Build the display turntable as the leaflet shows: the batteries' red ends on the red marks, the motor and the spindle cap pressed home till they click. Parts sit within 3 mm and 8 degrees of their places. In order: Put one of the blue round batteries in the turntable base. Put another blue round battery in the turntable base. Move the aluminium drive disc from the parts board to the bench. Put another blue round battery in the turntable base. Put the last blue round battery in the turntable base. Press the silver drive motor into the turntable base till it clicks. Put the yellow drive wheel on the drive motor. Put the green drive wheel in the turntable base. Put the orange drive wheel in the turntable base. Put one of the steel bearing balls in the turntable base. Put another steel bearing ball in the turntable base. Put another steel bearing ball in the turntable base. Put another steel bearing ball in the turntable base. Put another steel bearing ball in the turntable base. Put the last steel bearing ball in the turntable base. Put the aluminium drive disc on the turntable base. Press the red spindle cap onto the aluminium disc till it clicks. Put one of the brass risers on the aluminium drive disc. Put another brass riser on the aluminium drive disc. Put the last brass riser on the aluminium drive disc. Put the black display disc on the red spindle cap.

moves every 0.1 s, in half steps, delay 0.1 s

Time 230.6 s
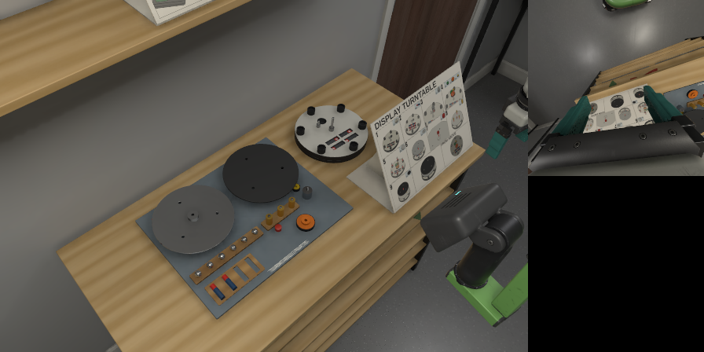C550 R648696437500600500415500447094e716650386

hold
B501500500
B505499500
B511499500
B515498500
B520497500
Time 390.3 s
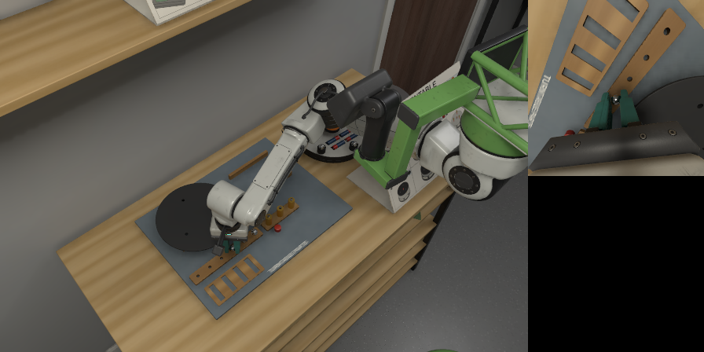C550 R480772411500600501400500506018e544683461

hold
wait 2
R504476511
R511454527e520466526
R526452557e540462546
R537466581e559468558
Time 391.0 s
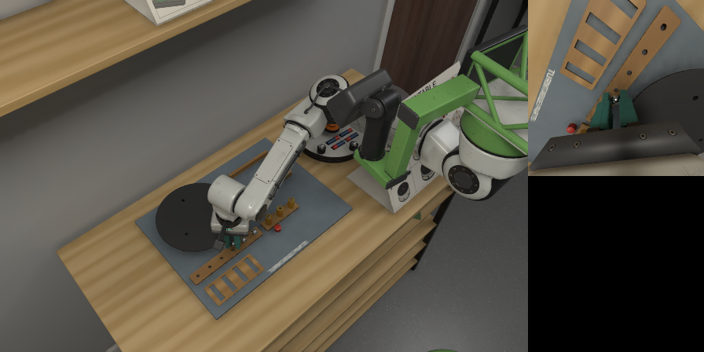C550 R482768414500600501400500506017e546680464

R543480596e566472559
R546490599e570480554
R547494600e575482550
R546494602e574486545
R545492601e569484538
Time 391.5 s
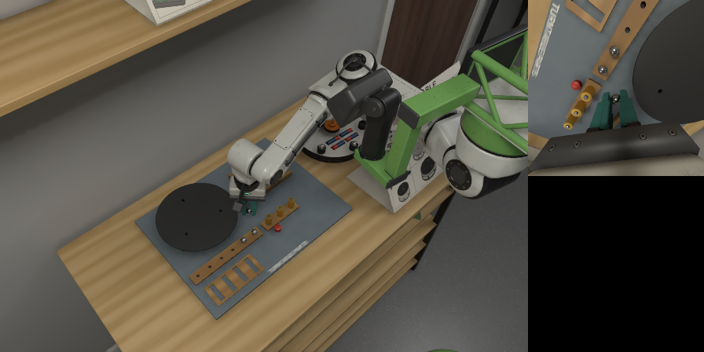C550 R493762439500600500400500506017e564673478

R545492601e570484534
R545492601e569482530
R547494600e564482526
R547494600e564486523
R545490601e562488519
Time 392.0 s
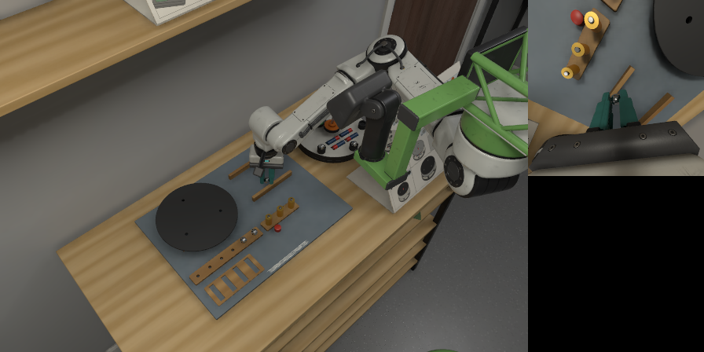C550 R506761466500600500400500506017e583669487

R545494601e554490513
R545492601e552494512
R545492601
R546494599
R546494599
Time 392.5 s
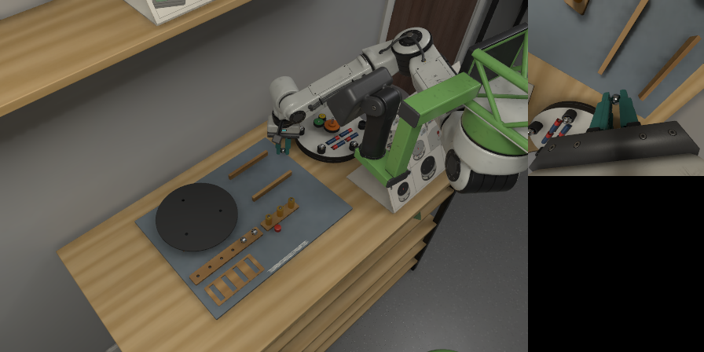C550 R518759494500600500400500506017e598667490

R546490602
R545492601
R545494601e513494503
R545492601e504494501
R546490602e506506499
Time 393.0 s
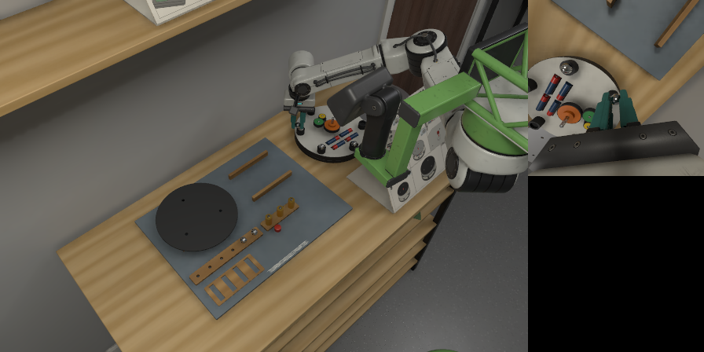C550 R531757521500600500400500506017e606668491

R546496599e494520501
R542502594e487518497
R530514568
R518520541
R507520516
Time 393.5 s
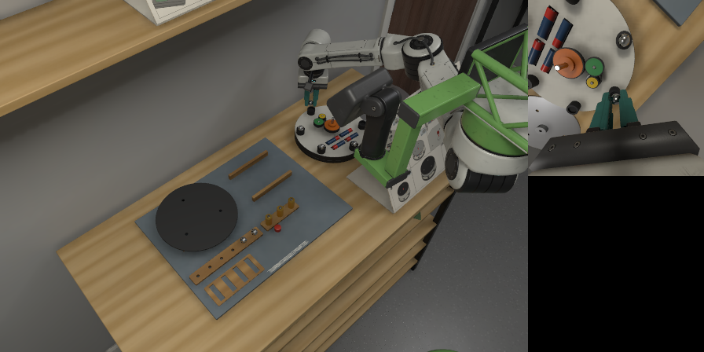C550 R542757546500600500400500506017e604672491

hold
hold
hold
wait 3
R500508500
R500518500
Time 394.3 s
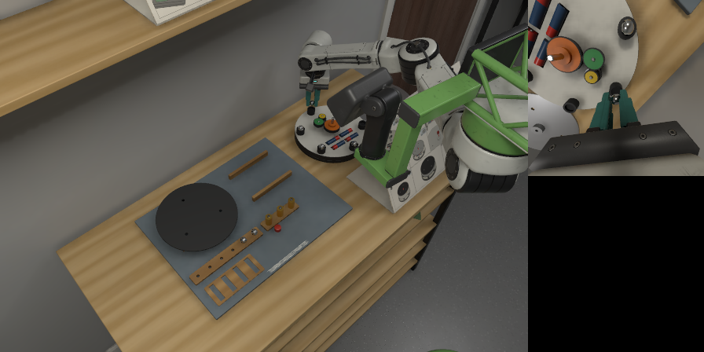C550 R543760548500600501400500506017e603674491

R500522500
R500516500
R501512498
R500508497
R500504500
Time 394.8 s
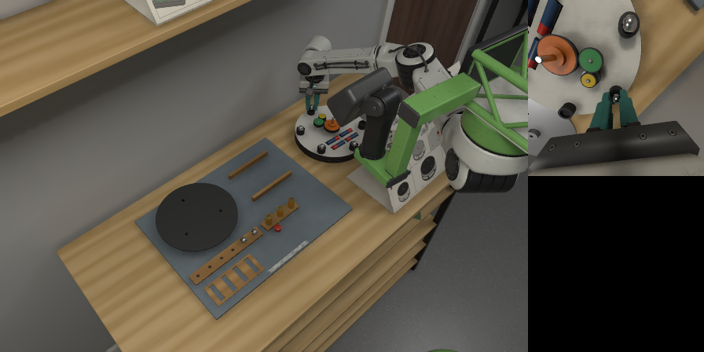C550 R544765548500600500400500506017e601677490

hold
hold
hold
R498500499500500500512
hold
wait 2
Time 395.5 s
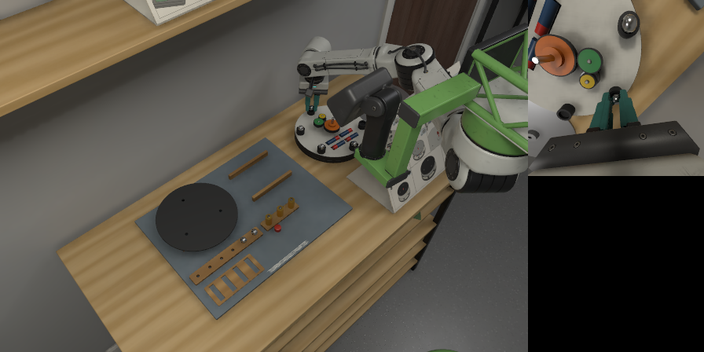C550 R543765548500600500400500506017e601678490

hold
hold
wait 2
R500478497500494500500
R498458490500488500500
R486456466500478500500e521464506
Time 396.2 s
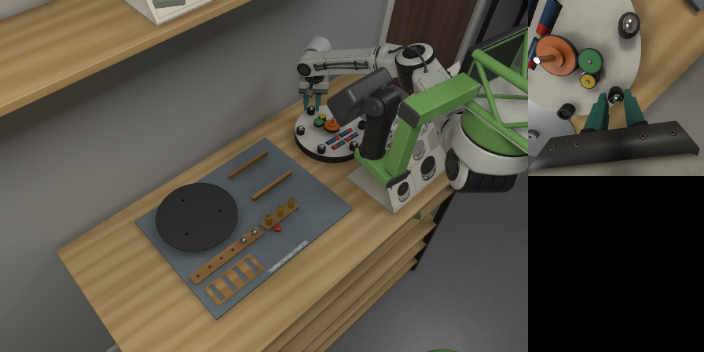C550 R543764547500600500400500505029e602677490

R475470436498468499503e523462503
R465484413498466499500e519470502
R462494404500468500500e514476501
R458502399500466500500e506484502
R458504396499464502500e495490503
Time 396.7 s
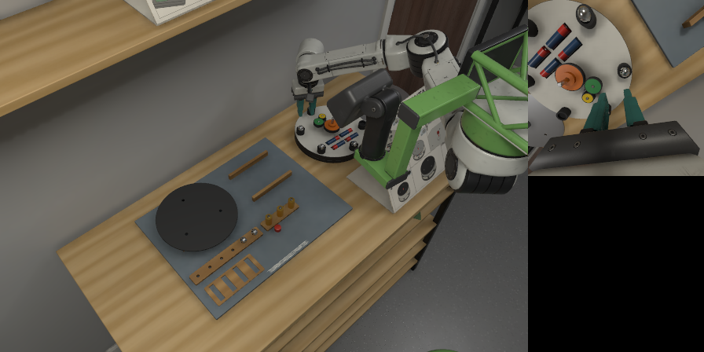C550 R536757530500600501402500478029e607668491

R458504396497464500500e487494500
R457504398498464499500e478496498
R455502397500464500500e471494497
R458504396500466500500e467496496
R458502399500466500500e463502495
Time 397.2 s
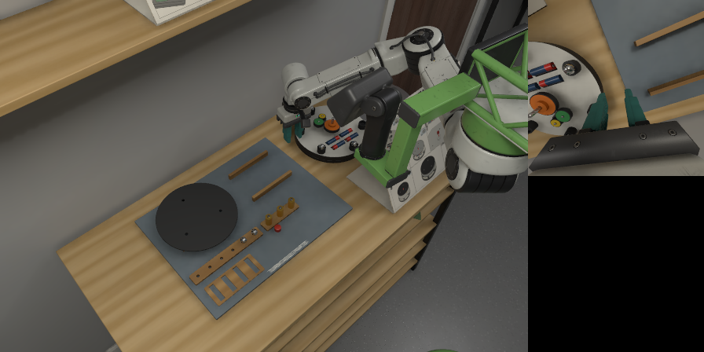C550 R524758502500600500415500447032e603666491

R457504398500464500500e458506494
R458504396497464500500e451502491
R458504396499464502500
R458504399500464500500
R458502399500464500500
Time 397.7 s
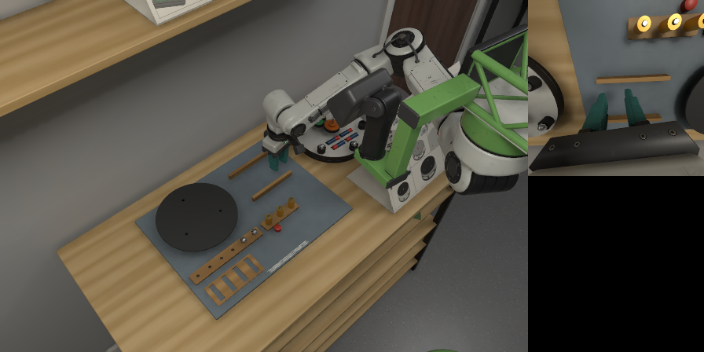C550 R512759474500600500438500422032e590667489

R458504396500464500500e431504477
R457504398500464500500e425504472
R457502398500466500500e426508468
R459502398500466500500e428512465
R459504398500466500500e428512459
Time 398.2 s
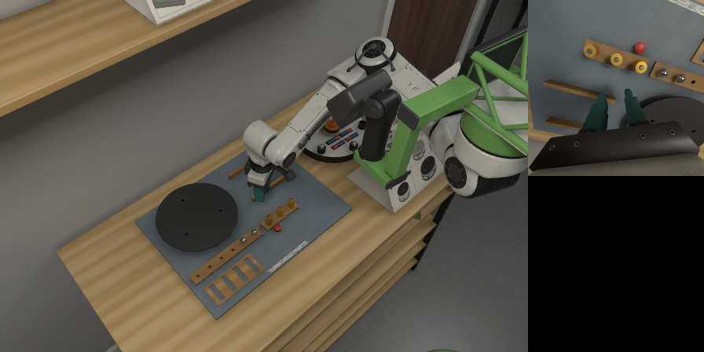C550 R500760447500600501467500406032e571669483

R458506399498466499500e428514455
R459512405500466500500e431512452
R467524417500468500500e438518452
R478522448499474502500
R490520477499482502500
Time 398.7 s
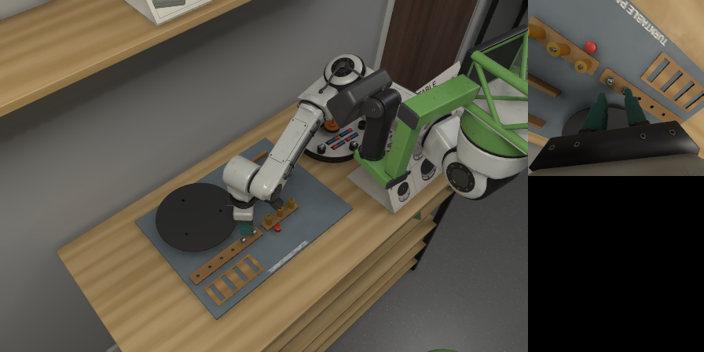C550 R489763421500600501498501400032e552673470

R498514493500490500500
hold
hold
hold
hold
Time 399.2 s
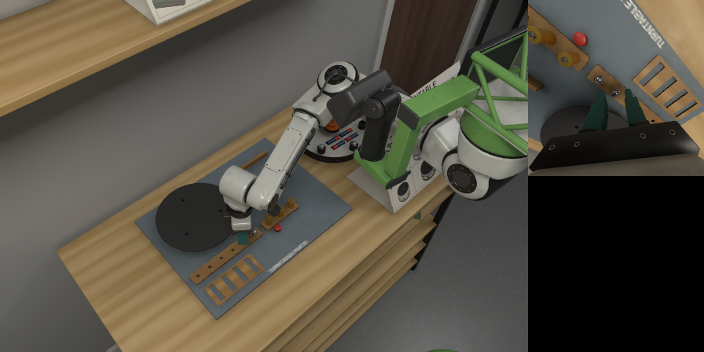C550 R488766418500600500507500400032e550675468

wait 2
R502510501
R502522501
R502528501
R500524500
R500514500
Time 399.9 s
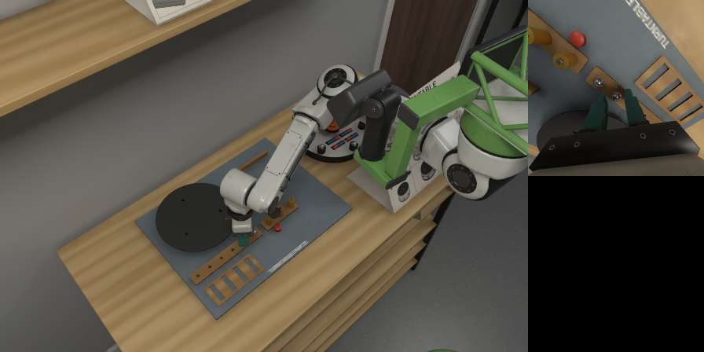C550 R488770418500600500507500400032e550678468

hold
R500500500
R500500500500500500468
hold
hold
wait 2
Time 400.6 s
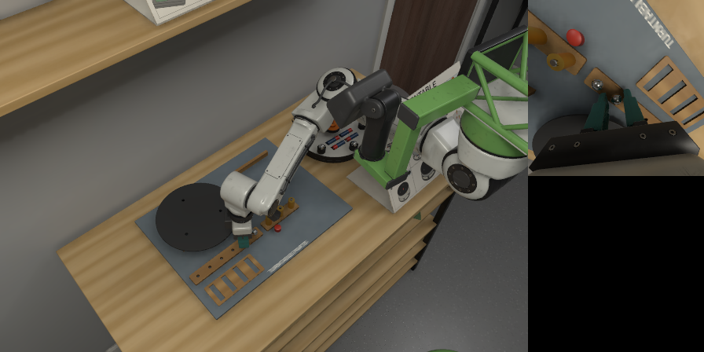C550 R488772418500600500507500400024e550679467

hold
hold
hold
R503472505
R510446513e518462519
R530440540e538450536
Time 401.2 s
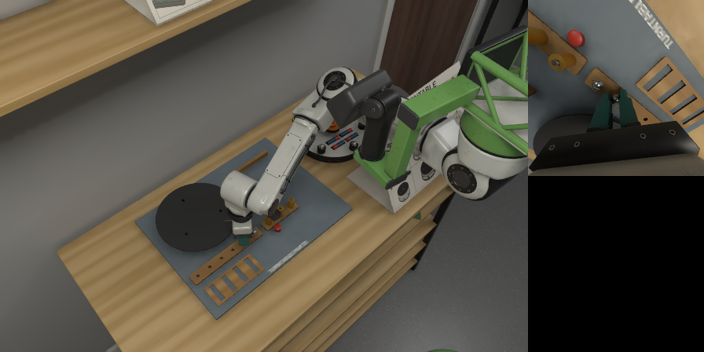C550 R488770419500600500507500400017e550678468

R548448565500500500500e562452550
R560468582e578464556
R563484587e584472552
R566494590e584478545
R566494590e590480542
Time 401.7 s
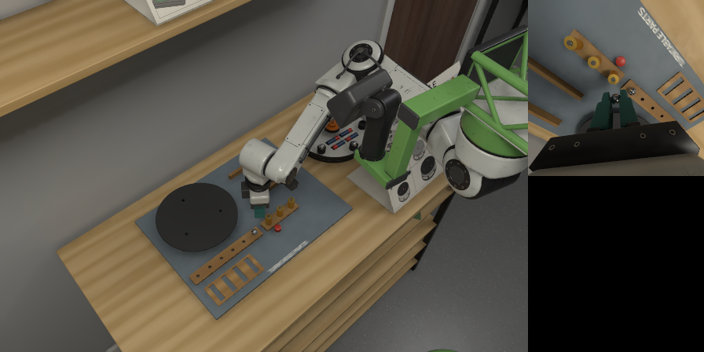C550 R501759436500600500507500400017e567667480

R567496588e592484536
R567496588e591478530
R566494590e585476522
R567494588e584478517
R570496588e590482513
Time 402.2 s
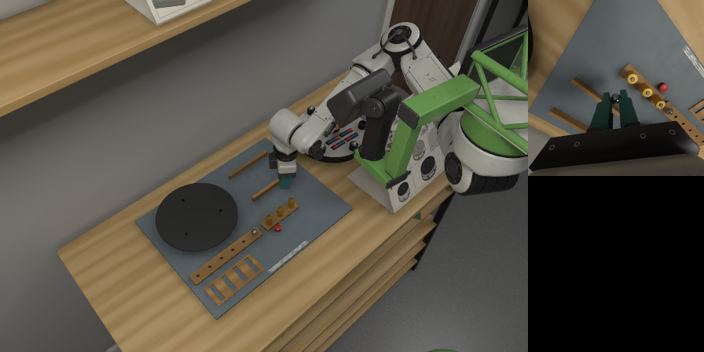C550 R519758460500600500507500400017e591662489

R573494585e586480508
R573494585e580478503
R573496585e578482499
R574496583e573484495
R578494581e573484492
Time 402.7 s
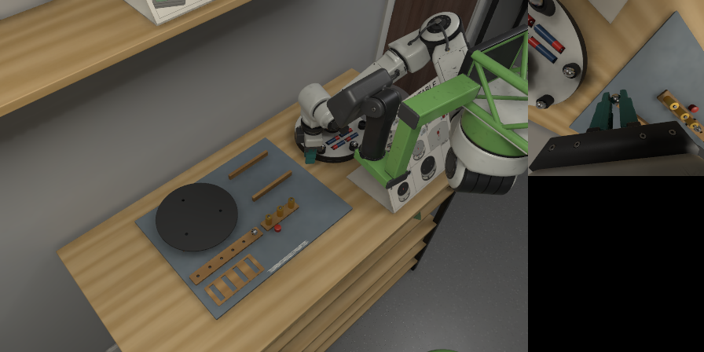C550 R539757483500600500507500400017e614657491

R579494580e570486490
R578494581e564486488
R578494579e557490487
R579494577e555492486
R579494577e550496486
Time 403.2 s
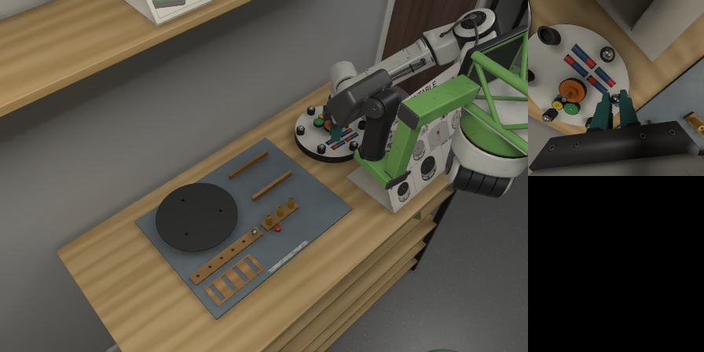C550 R560755505500600500507500400017e633653488

R579496577e544500487
R579500577e537506489
R574508573e530512491
R552520553
R530528530
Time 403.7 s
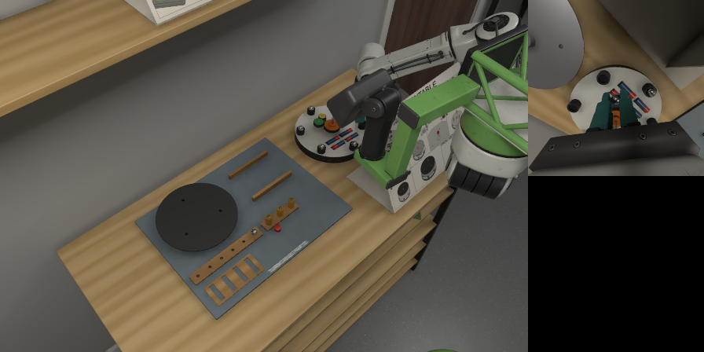C550 R582756526500600500507500400017e644654484

R511520512
hold
hold
hold
hold
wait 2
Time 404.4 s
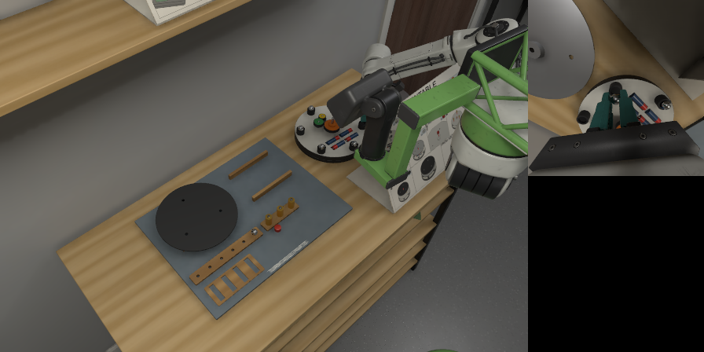C550 R586760530500600500507500400017e645657484

R502510501
R502520501
R501522498
R500516500
R500510500
